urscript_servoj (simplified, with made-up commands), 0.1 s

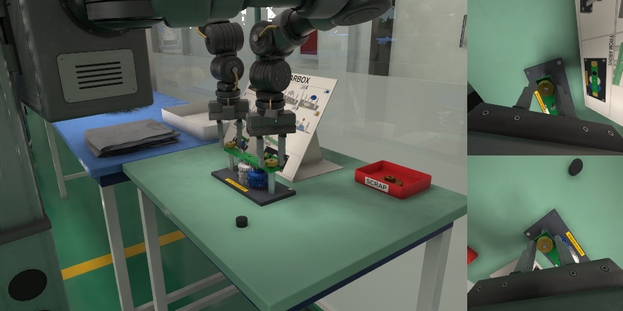R joints 91 19 -112 113 -70 -7 122, 438 -138 897, 0 0 -100, -87 49 0, 38. L joints 101 0 -127 103 -52 3 -117, 454 50 898, 0 0 -100, 80 -60 0, 38. Torso joints 788. Base. Camera -143 -775 1220, 56 76 -33, 80 -60 -5
right: servoj([1.5805, 0.3309, -1.9494, 1.9672, -1.2210, -0.1296, 2.1215])
right: rq_move(167)
left: servoj([1.7560, 0.0065, -2.2118, 1.7971, -0.9085, 0.0502, -2.0401])
left: rq_move(166)
set_torso([0.788])
set_base([0.000, 0.000, 0.0000])

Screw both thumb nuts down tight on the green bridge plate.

right: servoj([1.5928, 0.3231, -1.9828, 1.9667, -1.1909, -0.1304, 1.6007])
left: servoj([1.7059, 0.0352, -2.1426, 1.7829, -0.9871, 0.0215, -1.5479])
set_torso([0.791])
set_base([0.000, 0.000, 0.0004])
